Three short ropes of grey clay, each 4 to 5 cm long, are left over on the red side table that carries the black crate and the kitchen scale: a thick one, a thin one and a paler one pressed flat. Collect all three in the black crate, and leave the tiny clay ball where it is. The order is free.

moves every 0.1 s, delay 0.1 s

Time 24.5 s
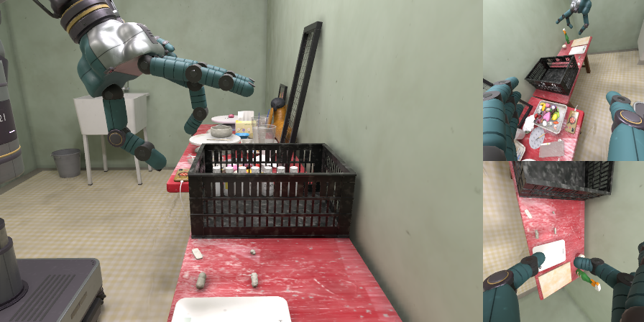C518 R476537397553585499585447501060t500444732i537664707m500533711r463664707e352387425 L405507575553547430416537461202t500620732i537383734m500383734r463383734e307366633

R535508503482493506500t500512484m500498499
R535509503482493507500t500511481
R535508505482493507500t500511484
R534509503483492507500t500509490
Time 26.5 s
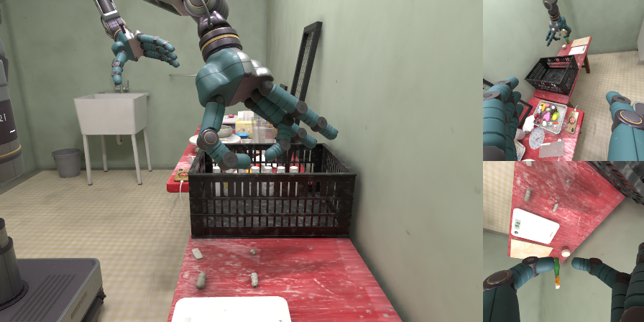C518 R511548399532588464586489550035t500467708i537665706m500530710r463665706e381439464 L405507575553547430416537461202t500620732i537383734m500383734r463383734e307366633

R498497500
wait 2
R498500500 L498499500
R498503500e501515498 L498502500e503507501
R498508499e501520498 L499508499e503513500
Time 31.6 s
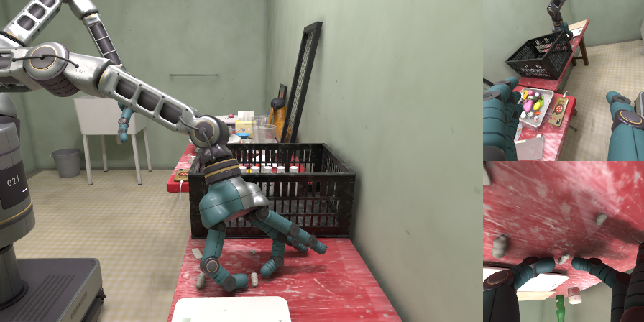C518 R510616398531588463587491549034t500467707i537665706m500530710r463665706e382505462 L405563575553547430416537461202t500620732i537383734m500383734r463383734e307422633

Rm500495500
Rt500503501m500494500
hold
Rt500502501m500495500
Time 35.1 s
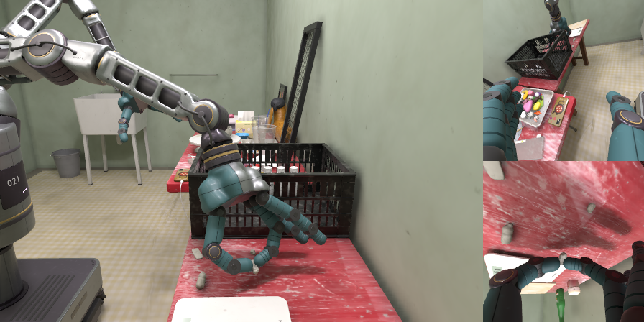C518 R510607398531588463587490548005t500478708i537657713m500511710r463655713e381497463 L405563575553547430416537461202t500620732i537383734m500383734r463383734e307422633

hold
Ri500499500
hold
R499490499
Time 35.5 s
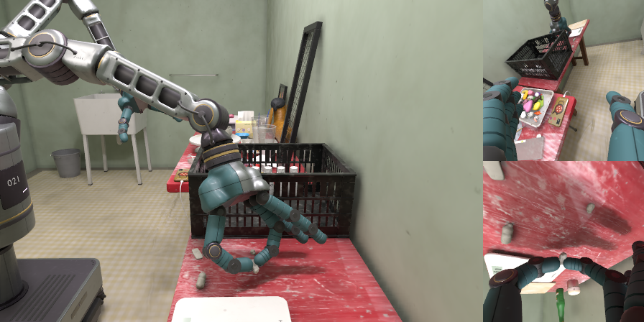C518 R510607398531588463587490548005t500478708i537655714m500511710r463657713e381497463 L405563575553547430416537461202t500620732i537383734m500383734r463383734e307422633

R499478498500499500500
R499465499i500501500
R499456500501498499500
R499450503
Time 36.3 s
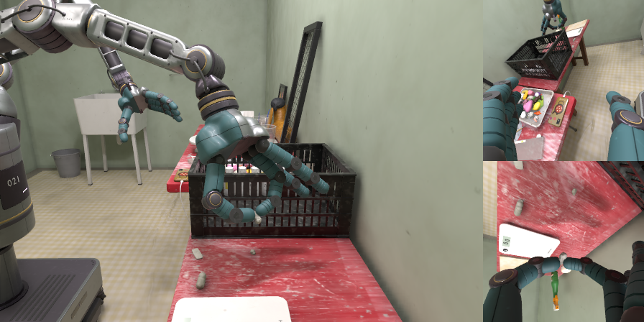C518 R511573402535587465584488553005t500478708i537656713m500511710r463656713e376474467 L405563575553547430416537461202t500620732i537383734m500383734r463383734e307423633

R507452531499498500500
R509460539498498499500
R510467545498497499500
R511476549498497499500
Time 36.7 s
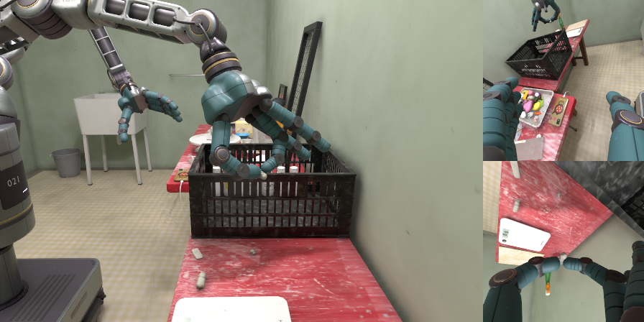C518 R515556418538586465581488557005t500478708i537656713m500511710r463656713e374468475 L405563575553547430416537461202t500620732i537383734m500383734r463383734e307422633

R513483551498497499500
R513492554
R512499554499498499500
R512507554499497498500 L499498499
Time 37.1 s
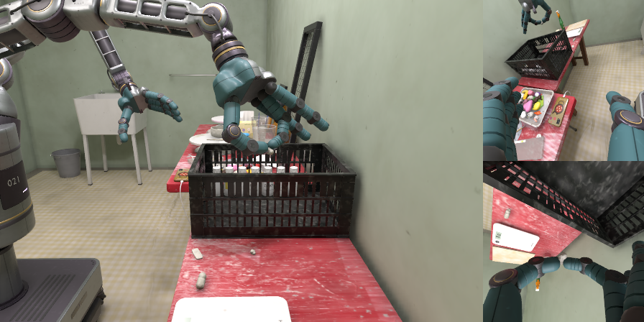C518 R520552440540584464579488559005t500478708i537656713m500511710r463656713e374472484 L405563575553547430416537461202t500620732i537383734m500383734r463383734e307422633

R511513552498497498500
R510521549
R509529546499498498500
R506538537499498498500e505536518
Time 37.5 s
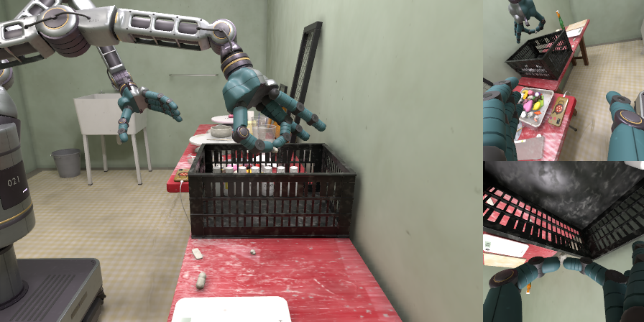C518 R525560461542583463578488562005t500478708i537656713m500511710r463656713e376483492 L405563575553547430416537461202t500620732i537383734m500383734r463383734e307422633

R505544529499498498500e502534517
R503550518500497498500e502530513 Le504503501
R502552510500496497500
R499553503501496498500
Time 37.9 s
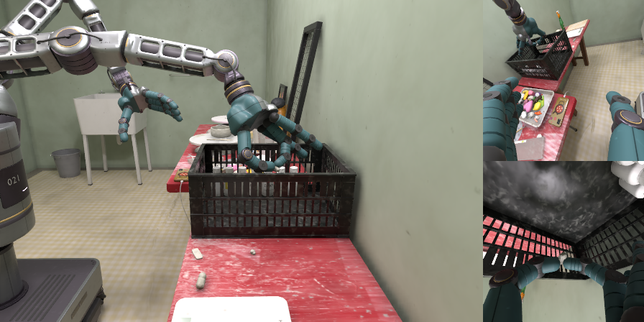C518 R527581471545581463576488564005t500478708i537656713m500511710r463656713e377495499 L405563575553547430416537461202t500620732i537383734m500383734r463383734e307422633

R501547500501496498500
R500543497501496499500
R499540497500496499500
R499535497500496499500
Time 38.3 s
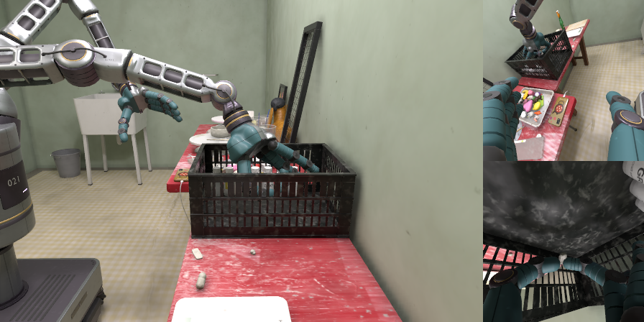C518 R528600471548581465572487568005t500478708i537656713m500511710r463656713e377503500 L405563575553547430416537461202t500620732i537383734m500383734r463383734e306422633

R499530498500496499500
R498525498 L499498499
R498520499501498499500
R498515500
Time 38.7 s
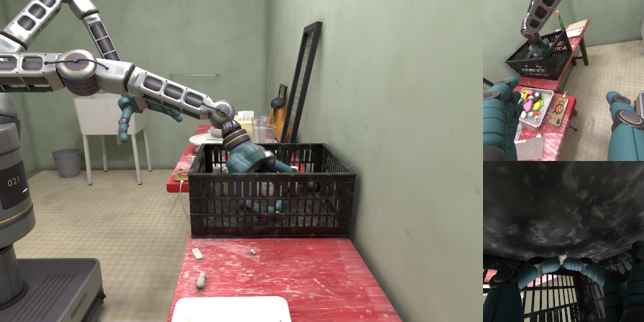C518 R528612471550580466569487571005t500478708i537656713m500511710r463656713e378509500 L405563575553547430416537461202t500620732i537383734m500383734r463383734e307422633

R498512499
R499506499t500499500i500501499m500502500r500501499
R498504499t500494501i500505496m500510500r500505496
Rt500491500i500507494m500516500r500507494
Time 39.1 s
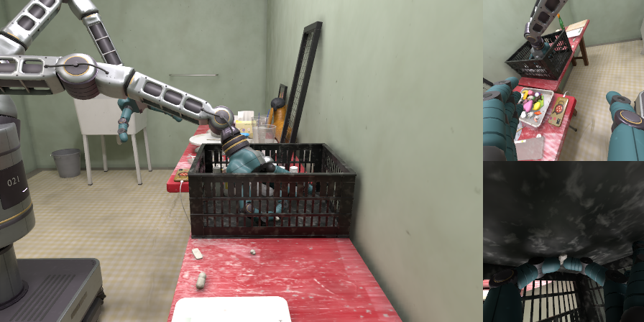C518 R528615471550580467569487571008t500478707i537658712m500514710r463658712e378511499 L405563575553547430416537461202t500620732i537383734m500383734r463383734e307422633

Rt500490501i500506495m500515500r500506494
Rt500490502i500503497r500503497
Rt500490504
Rt500491504
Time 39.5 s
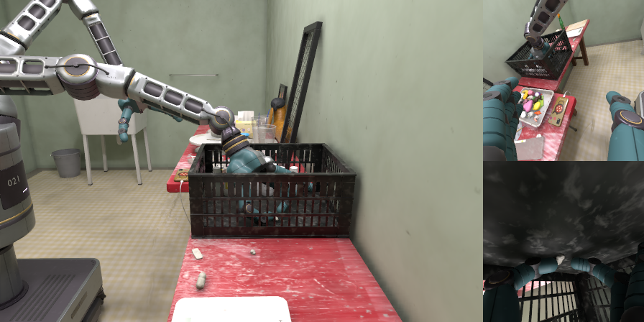C518 R528615472550580467569486571029t500472705i537663707m500529710r463664707e378511499 L405563575553547430416537461202t500620732i537383734m500383734r463383734e307422633

Rt500491505
R497504496t500492505
R497504496
Rt500493505
Rt500493505
Rt500493505
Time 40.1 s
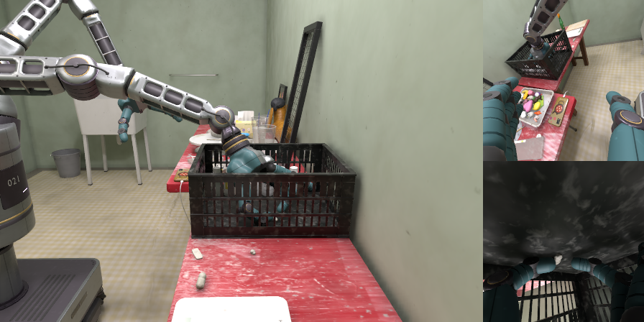C518 R528614472550580467569487571033t500468707i537664707m500529710r463664707e378512499 L405563575553547430416537461202t500620732i537383734m500383734r463383734e307422633

R497502496
R497497496t500494505
R498490496
R498483496
R498477498t500501499
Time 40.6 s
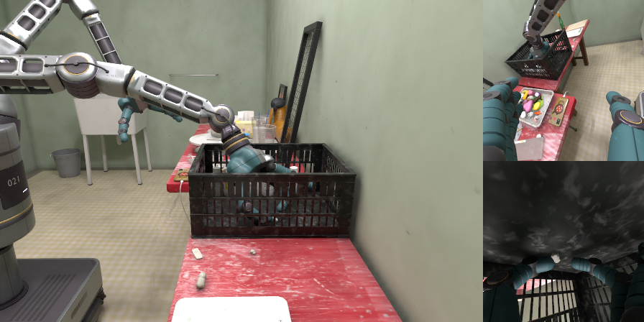C518 R528612471550580467569487571037t500463711i537664707m500529710r463664707e378508500 L405563575553547430416537461202t500620732i537383734m500383734r463383734e307422633

R498475500t500505497
R499481500
R498492498
Rt500502498
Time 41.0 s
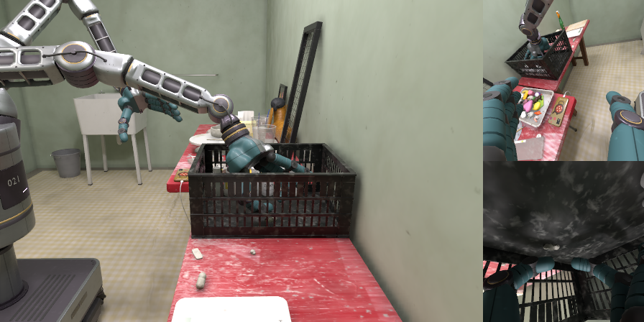C518 R528605472550580467569486571034t500467709i537664707m500529710r463664707e377502500 L405563575553547430416537461202t500620732i537383734m500383734r463383734e307422633

hold
Rt500501499
hold
hold
hold
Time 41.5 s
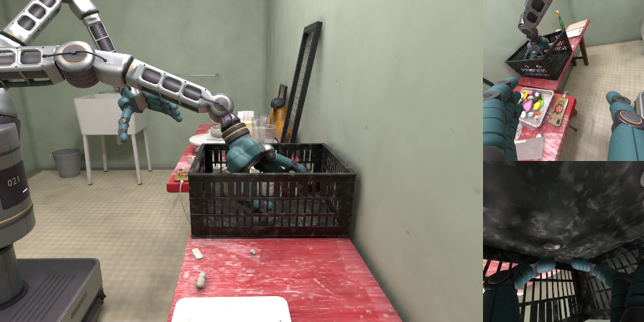C518 R528605471550580467569486571032t500468708i537664707m500529710r463664707e377502500 L405563575553547430416537461202t500620732i537383734m500383734r463383734e307422633

R498498498
hold
hold
hold
R498488499501503499500
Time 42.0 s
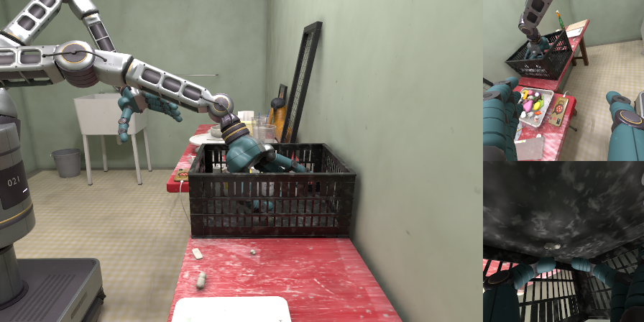C518 R528605471550580467569486571032t500468708i537664707m500529710r463664707e377502501 L405563575553547430416537461202t500620732i537383734m500383734r463383734e307422633

R497478499503506498500
R495466498505509498500
R492461496507512497500e499485500
R491455493510517496500e497482500 Le504503501
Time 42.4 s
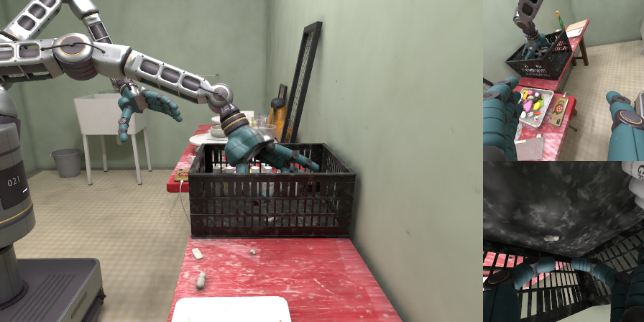C518 R527593470549580466576479561032t500468708i537664707m500529710r463664707e376493502 L405563575553547430416537461202t500620732i537383734m500383734r463383734e306423632

R488454491512521496500
R488454488512522495500
R486461486512523495500
R486466485512523495500
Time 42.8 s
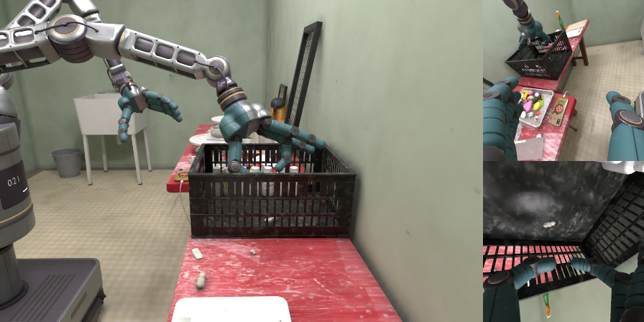C518 R522576466545583466588463529032t500468708i537664707m500529710r463664707e373481503 L405563575553547429416537461202t500620732i537383734m500383734r463383734e307422633

R486468483512523495500
R486472482511523495500
R486476481511523495500t500497500m500503500
R486478480511522495500
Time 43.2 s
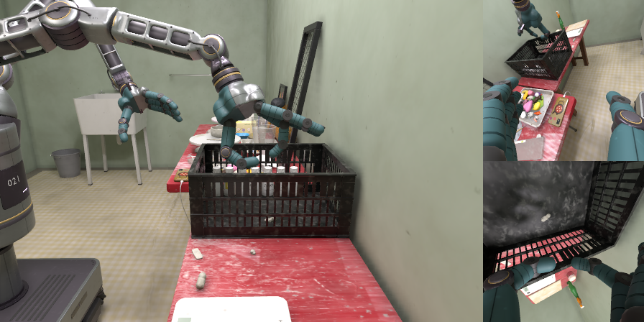C518 R517564459541585467588454491033t500468708i537664707m500530710r463664707e371473502 L405563575553547430416537461202t500620732i537383734m500383734r463383734e307422633

R486481478510522495500
R485483477510523495500
R485486477510523495500
R485488476509523494500e502499494
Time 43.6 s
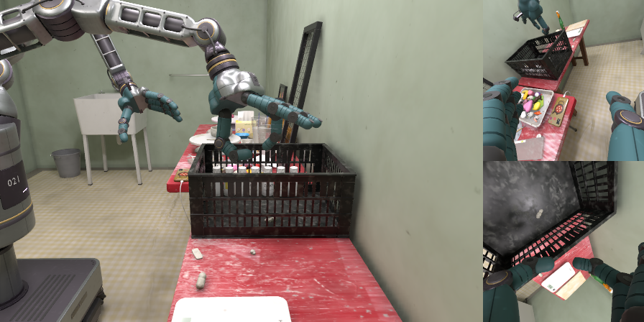C518 R511558450537587467575451455038t500466708i537664707m500532710r463664707e369467499 L405563575553547430416537461202t500620732i537383734m500383734r463383734e307422633

R486490475509523494500e502502495
R486492475509523494500
R486493474508523494500
R485496474508523494500
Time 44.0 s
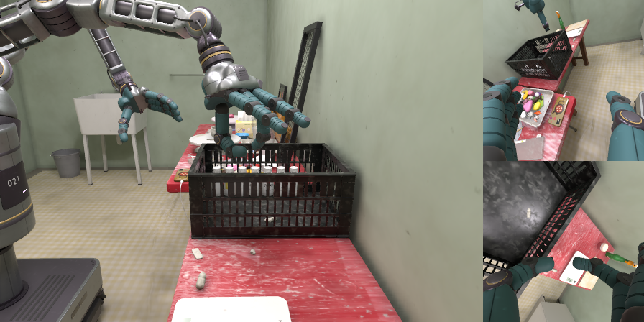C518 R505555440534588467549453427038t500466708i537664707m500532710r463664707e369465498 L405563575553547430416537461202t500620732i537383734m500383734r463383734e307422633

R485498474508523494500
R486500473508523494500
R486502474507523494500
R486505475507524494500
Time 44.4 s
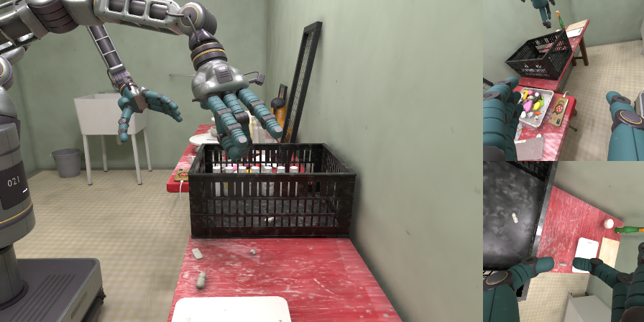C518 R500555429530589467516461409038t500466708i537664707m500532710r463664707e369464496 L405563575553547430416537461202t500620732i537383734m500383734r463383734e307422633

R485507475506524493500
R485511475506523493500e505512501
R485513476505523493500e506514501
R485516477505524493500e506515500
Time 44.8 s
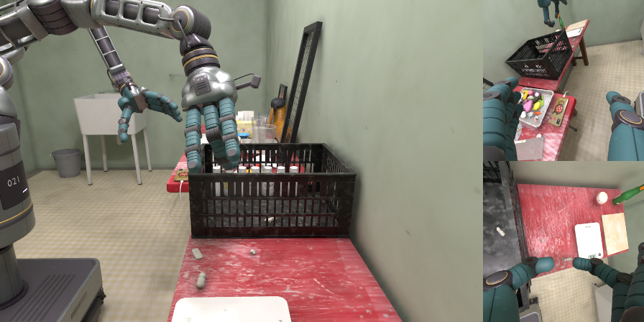C518 R494560419527590465479471407038t500466708i537664707m500532710r463664707e370466496 L405563575553547430416537461202t500620732i537383734m500383734r463383734e307422633

R485520477504524493500
R485524477504523493500
R485527478504523492500
R485531479503524492500
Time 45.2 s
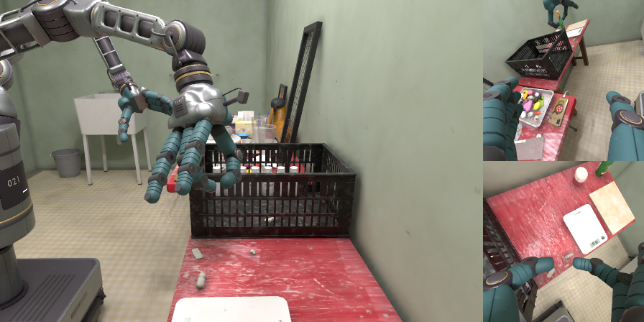C518 R488570409524590463444482419038t500466708i537664707m500532710r463664707e372471496 L405563575553547430416537461202t500620732i537383734m500383734r463383734e307422633

R486534480503524492500
R487539481502523492500
R487543481502523492500e509537503
R487544485502520492500e509538504
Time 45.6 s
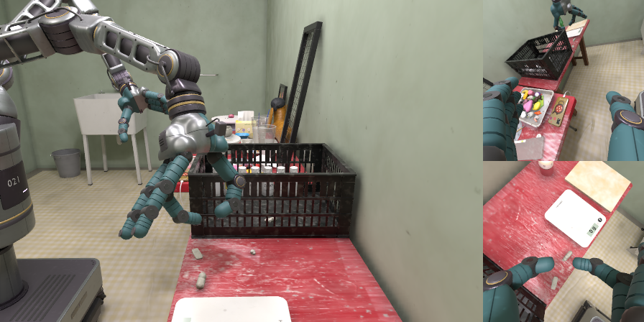C518 R483587401520589460418493444038t500466708i537664707m500532710r463664707e375482497 L405563575553547430416537461202t500620732i537383734m500383734r463383734e307422633

R490541488501516493500e507535503
R493534492500512495500e506530500
R495529494500510496500
R496523496500507497500
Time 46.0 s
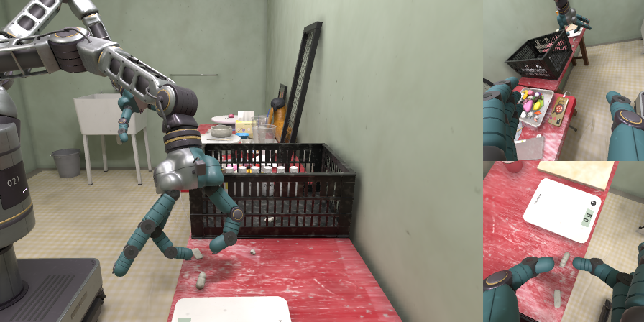C518 R480603397519588457407502462038t500466708i537664707m500532710r463664707e377494498 L405563575553547430416537461202t500620732i537383734m500383734r463383734e307422633

R497518498500504498500
R499508499
hold
R499498499501500500500
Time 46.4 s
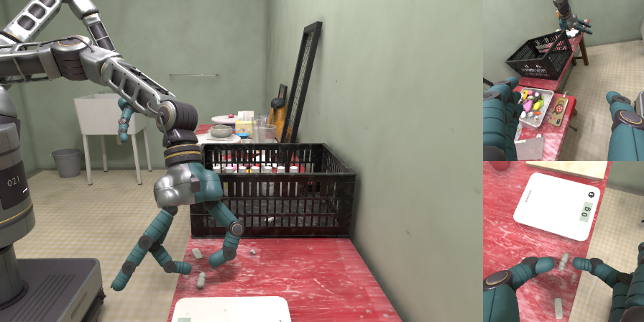C518 R480608397519588456406503466038t500466708i537664707m500532710r463664707e377497498 L405563575553547430416537461202t500620732i537383734m500383734r463383734e307422633

R498498500
R499499499500500500500t500499500m500501500
R500504500
R500509499500499500500
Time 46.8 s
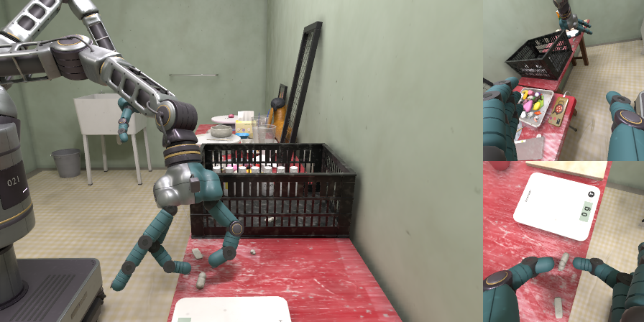C518 R480609397519588457406503466039t500465708i537664707m500532711r463664707e378498498 L405563575553547430416537461202t500620732i537383734m500383734r463383734e307422633

R499513499
R499513499
R500511500500499499500
R500509499
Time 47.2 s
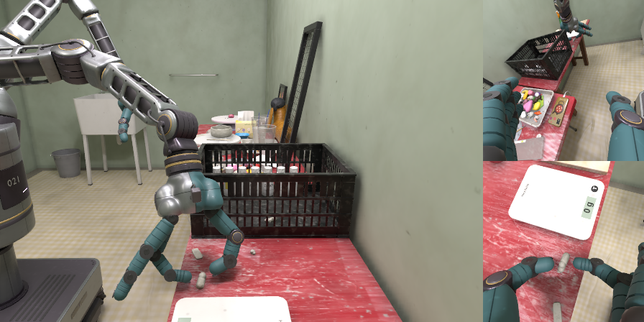C518 R480615397519588457406503465040t500465708i537664707m500533711r463664707e378501497 L405563575553547430416537461202t500620732i537383734m500383734r463383734e307422633

R499507499
R498506500
R499503501
hold
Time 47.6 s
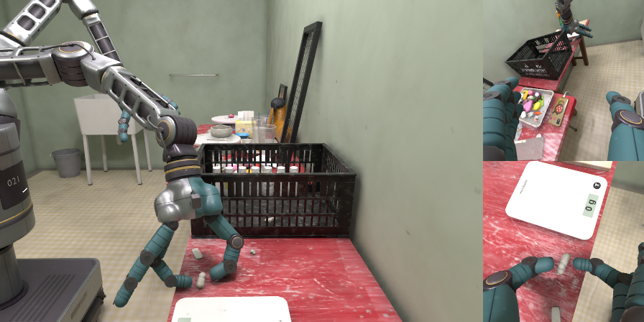C518 R480617396520588457407503465039t500465708i537664707m500532709r463664707e378502496 L405563575553547430416537461202t500620732i537383734m500383734r463383734e307422633

Rm500501502
hold
Rt500503500m500499502
Rt500509500m500493501
Rt500512500m500489501
Rt500510500m500489501
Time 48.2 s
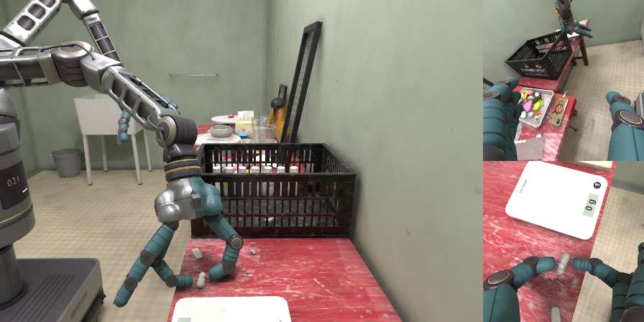C518 R480617397520588457407503465026t500472707i537664707m500526709r463664707e378502496 L405563575553547430416537461202t500620732i537383734m500383734r463383734e307422633

Rt500508500m500491501
Rt500497500i500499501m500500501r500499501
Rt500499499i500491508m500496499r500491507
Rt500500499i500490508m500495498r500490508
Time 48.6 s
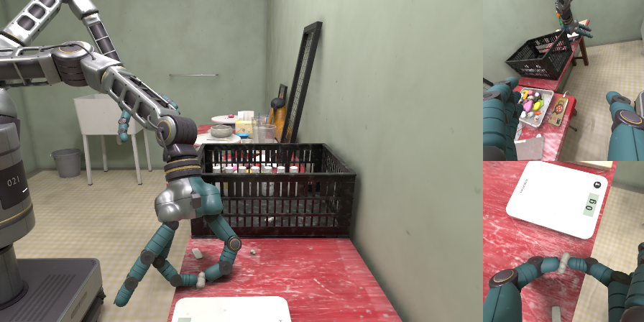C518 R480617397520588457407504465018t500475707i537662709m500521710r463662709e378502496 L405563575553547430416537461202t500620732i537383734m500383734r463383734e307422633

Rt500502499i500490508r500490508
Ri500490508r500490507
Ri500490507m500496499r500490507
Ri500489507r500489507
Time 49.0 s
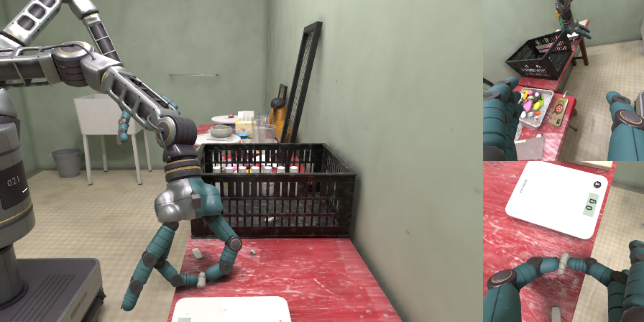C518 R480617397520588457407504465016t500476706i537648720m500520709r463648719e378502496 L405563575553547430416537461202t500620732i537383734m500383734r463383734e307422633

Ri500489507r500489507
Rt500502500i500489506m500495499r500489506
Ri500489506r500489506
Rt500503499i500491504m500494498r500489506
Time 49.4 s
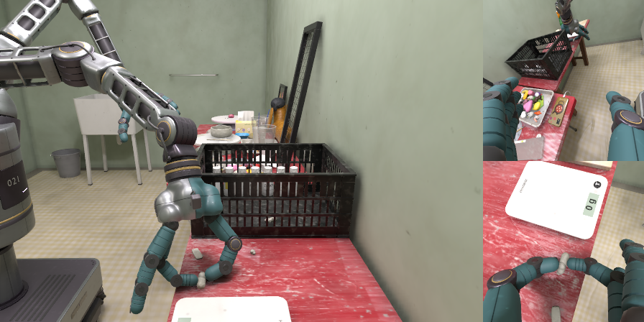C518 R480617397520588457407503465015t500476706i537634728m500519709r463635727e378502496 L405563575553547430416537461202t500620732i537383734m500383734r463383734e307422633

Ri500492504r500491505
Ri500493503r500493504
hold
hold
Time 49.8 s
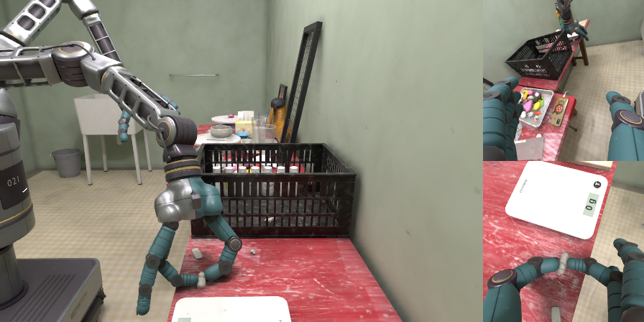C518 R480617397520588457407503465014t500477706i537625732m500519709r463625732e378502496 L405563575553547430416537461202t500620732i537383734m500383734r463383734e307422633

R499498500
R499494500
R500488500t500503500
R500482499t500502500m500497499
R499478499t500501501i500505498m500499500r500505497e500495500
